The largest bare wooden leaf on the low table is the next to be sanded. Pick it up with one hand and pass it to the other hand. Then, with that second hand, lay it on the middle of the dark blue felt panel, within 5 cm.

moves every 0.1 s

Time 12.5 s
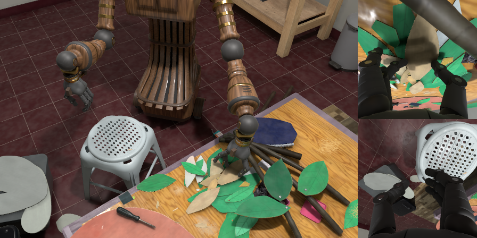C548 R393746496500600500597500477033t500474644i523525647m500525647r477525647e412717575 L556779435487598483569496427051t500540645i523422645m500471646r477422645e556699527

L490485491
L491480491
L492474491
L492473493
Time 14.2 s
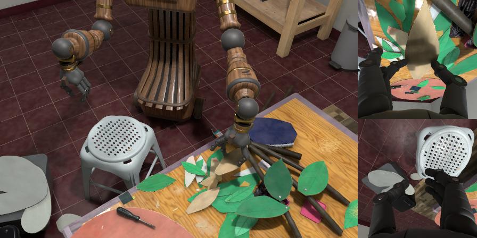C548 R393731496500600500597500477033t500474644i523525647m500525647r477525647e412703574 L551752430487598483569496427051t500540645i523422645m500471646r477422645e554684525

R500480500e500480500 L500480501e500479500
R500480500e500479500 L500479500e500479500
R500479500e500479500 L500479500e500479500
R500481500e500480501 L500481500e499479500
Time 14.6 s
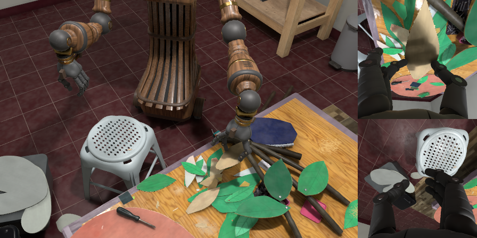C548 R393722496500600500597500477033t500474644i523525647m500525647r477525647e412694574 L551743430487598483569496427051t500540645i523422645m500471646r477422645e554674525

R500487501e500482502 L500487500e499480499
R500495501 L500494500e499489499
R500499500 Le500497500
hold
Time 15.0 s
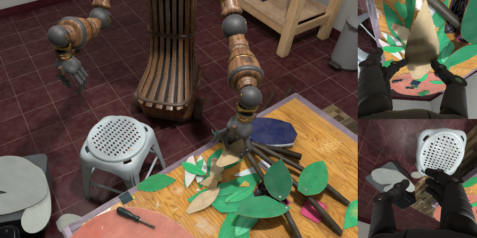C548 R393719496500600500597500477033t500474644i523525647m500525647r477525647e412689575 L551740430487598483569497427051t500540645i523422645m500471646r477422645e554669525

hold
hold
R508499499499499495500 L493496508499503501500
R516499497499498489500 L485494516499505501500
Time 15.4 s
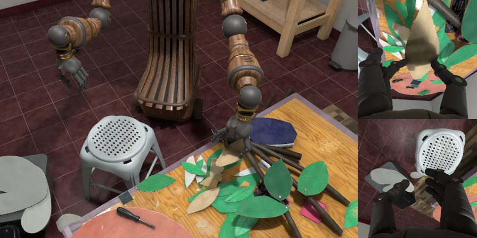C548 R395719496503600500597497477033t500474644i523525647m500525647r477525647e412689575 L550739431486598483567496426051t500540645i523422645m500471646r477422645e554671526

R521499497499497485500 L480494522498506502500
R523498497499497483500 L478492523498507502500
R524498497499497483500 L478492524498508502500
R525497497498497483500 L477492524498508503500
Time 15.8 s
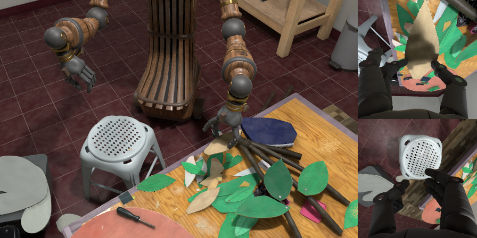C548 R405719494526597499595474482034t500474644i523525647m500525647r477525647e409688574 L541736441482597481559495420051t500540645i523422645m500471646r477422645e556681537

R526498497498496483500 L477493525499508503500
R525499497499496482500 L476492525499508503500
R524499496499497482500 L476492525499508503500
R524499497499497483500 L477492525499508503500
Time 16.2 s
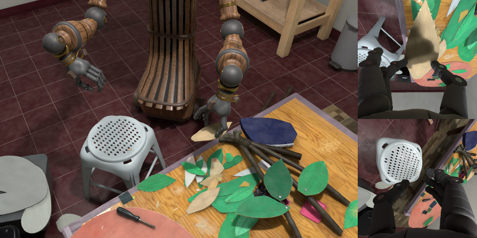C548 R417718492550586499586450488034t500474644i523525647m500525647r477525647e407688574 L530733452476595482550496413051t500540645i523422645m500471646r477422645e556688547

R525499497498497483500 L477492525499508503500
R525499496498497482500 L477492525499508503500
R525499497499497482500 L477492525499507503500
R525499496499497483500 L477492524499507503500
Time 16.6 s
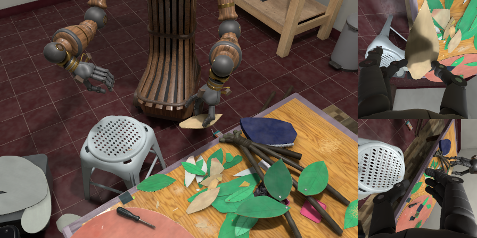C548 R428717491571570500570429492034t500474644i523525647m500525647r477525647e408687573 L520729463470594483540496408051t500540645i523422645m500471646r477422645e555692555

R526499496498497483500 L476492524499508503500
R526499496498497483500 L476492524499508503500
R526500497498496483500 L477493525500508503500
R525500496498497483500 L477492525500508503500
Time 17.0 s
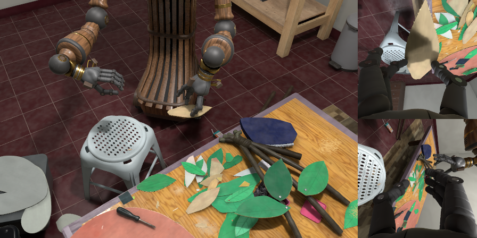C548 R440717489587550503550413498034t500474644i523525647m500525647r477525647e410686571 L510726474465592485529496404051t500540645i523422645m500471646r477422645e551696562

R525500496499497483500 L477492525499508503500
R526500496499497483500 L477492524499508503500
R527500496499497483500 L478493523500508503500
R525500497499497484500 L479493522500507503500
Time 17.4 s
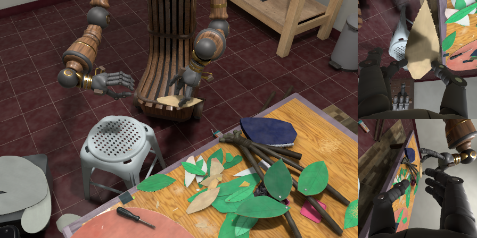C548 R451716487596526507526403501034t500474644i523525647m500525647r477525647e413683565 L500723485459591489517496402051t500540645i523422645m500471646r477422645e544699569

R522500497498497486500 L482494520500506503500
R518500498499498489500 L485495516500505502500
R510499499500499494500 L491497509500503501500
L497498503
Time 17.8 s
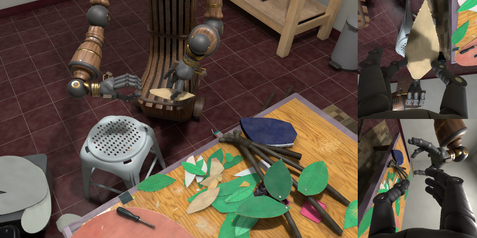C548 R459716486599509510509400503034t500474644i523525647m500525647r477525647e415678559 L493721491456589492510496401051t500540645i523422645m500471646r477422645e539700574

hold
R500500500500500500500
hold
R500500500
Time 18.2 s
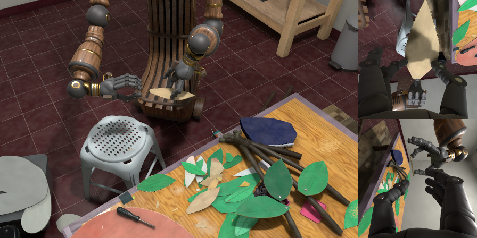C548 R459716486599509510509400503034t500474644i523525647m500525647r477525647e415678559 L493721492456589492510496401051t500540645i523422645m500471646r477422645e539700574

R501501501
R510504502498500499500
R519507503497501497500
R521508504
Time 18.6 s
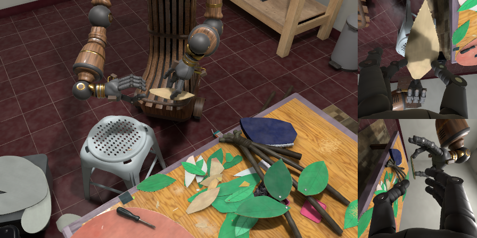C548 R464718487599507509507400505034t500474644i523525647m500525647r477525647e417678559 L493721492456589492510496401051t500540645i523422645m500471646r477422645e539700574

R519506503
R518504502500500499500
R516504502
R510502501
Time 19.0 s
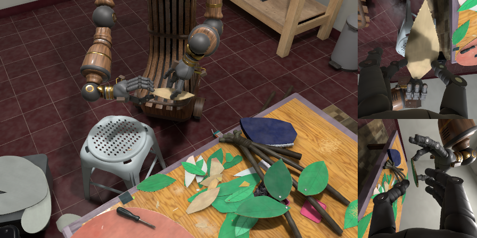C548 R472720488599506509505400505034t500474644i523525647m500525647r477525647e421679559 L493721492456589492510496401051t500540645i523422645m500471646r477422645e539700574

hold
R500500500
hold
Rt500503501i500495500m500495500r500495500
Rt500504501
Ri500494500m500494500r500494500
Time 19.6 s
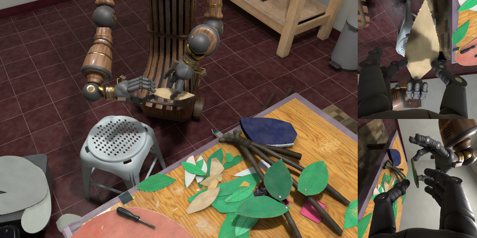C548 R472720488599506509505400505029t500475645i523522647m500522647r477522647e421679559 L493721492456589492510496401051t500540645i523422645m500471646r477422645e539700574

Rt500505500i500494500m500494500r500494500
Rt500506500i500494500m500494500r500494500
Rt500506500i500494500m500494500r500494500
Rt500506500i500494500m500494500r500494500
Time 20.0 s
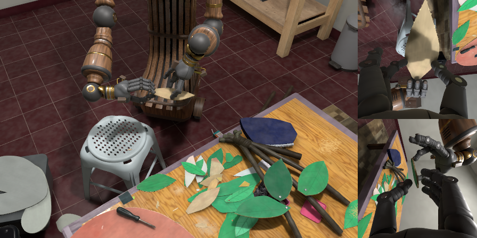C548 R472720488599506509505400505017t500481645i523515647m500515647r477515647e421679559 L493721492456589492510496401051t500540645i523422645m500471646r477422645e539700574

Rt500506500i500494500m500494500r500494500
Rt500506500i500494500m500494500r500494500
Rt500506500i500494500m500494500r500494500
Rt500506500i500494500m500494500r500494500
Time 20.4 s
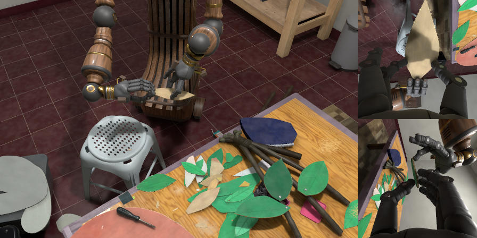C548 R472720488599506509505400505005t500487645i523509647m500509647r477509647e421679559 L493721492456589492510496401051t500540645i523422645m500471646r477422645e539700574

Rt500506500
Rt500502499i500499499m500498499r500499499
Rt500504498i500498499m500497498r500498499
Rt500507496i500496498m500494497r500497498
Rt500510495i500495498r500496498
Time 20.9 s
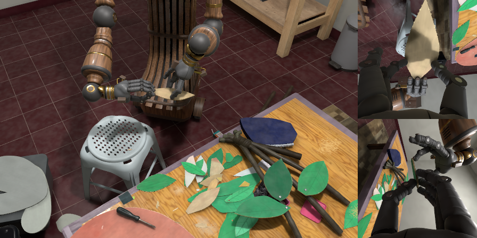C548 R472720488599506509505400505000t500490645i523506647m500507647r477505646e421679559 L493721492456589492510496401051t500540645i523422645m500471646r477422645e539700574

hold
Ri500495498m500493497
Rm500492497
Rr500499500
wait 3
Lt500500501i500499499m500502500r500499500
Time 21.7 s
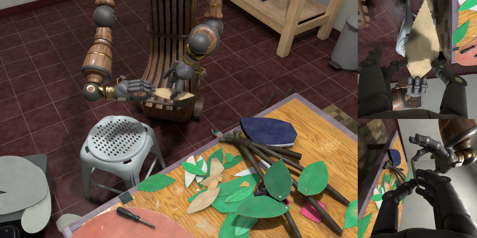C548 R472720488599506509505400505000t500491644i523505646m500507647r477501645e421679559 L493721492456589492510496401051t500540645i523422645m500471646r477422645e539700574

Lt500515501i500493496m500484503r500493496
Lt500537497i500486491m500454498r500484490
Lt500553487i500479485m500440490r500481487
Ri500499499m500490495 Lt500549482i500482487m500447484r500481487
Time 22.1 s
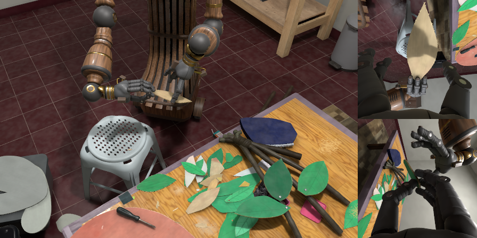C548 R472720488599506509506400505000t500491644i523503646m500508648r477501645e421679559 L493721492456589492510496401126t500575642i523407636m500426645r477407635e539700574

Lt500535481i500487490m500468485r500488491
Lt500520486m500482489
Lm500489492
hold
